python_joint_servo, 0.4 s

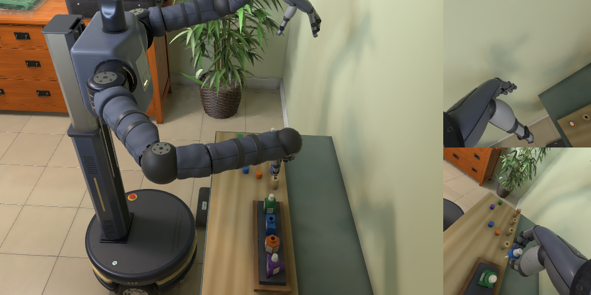R joints 90 59 -93 81 124 -70 -67, 553 -291 185, 1 0 -100, 14 99 0, 20, tips 14 30 124, 24 65 125, 6 64 125, -10 43 56, -22 42 51. L joints 99 15 -55 75 55 -106 46, 625 76 451, 0 0 -100, -100 0 0, 96, tips 15 12 123, 21 -106 124, 4 -106 125, -13 -107 122, -28 -104 102. Torso joints 693. Base. Camera 399 -1105 985, -1 75 -66, 100 3 2
right.servo_j([1.574, 1.026, -1.615, 1.416, 2.166, -1.223, -1.163])
right.gripper.move(0.020)
right.move_thumb(0.014, 0.030, 0.124)
right.move_index(0.024, 0.065, 0.125)
right.move_middle(0.006, 0.064, 0.125)
right.move_ring(-0.010, 0.043, 0.056)
right.move_little(-0.022, 0.042, 0.051)
left.servo_j([1.725, 0.266, -0.957, 1.302, 0.966, -1.845, 0.800])
left.gripper.move(0.096)
left.move_thumb(0.015, 0.012, 0.123)
left.move_index(0.021, -0.106, 0.124)
left.move_middle(0.004, -0.106, 0.125)
left.move_ring(-0.013, -0.107, 0.122)
left.move_little(-0.028, -0.104, 0.102)
torso.move(0.693)
base.move(0.000, 0.000, 0.000)

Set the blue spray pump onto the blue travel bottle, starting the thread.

right.servo_j([1.610, 0.948, -1.640, 1.026, 2.240, -1.688, -1.765])
right.gripper.move(0.005)
right.move_thumb(0.015, 0.039, 0.121)
right.move_index(0.023, 0.060, 0.124)
right.move_middle(0.006, 0.059, 0.123)
right.move_little(-0.021, 0.041, 0.052)
left.servo_j([1.724, 0.267, -0.957, 1.303, 0.966, -1.845, 0.801])
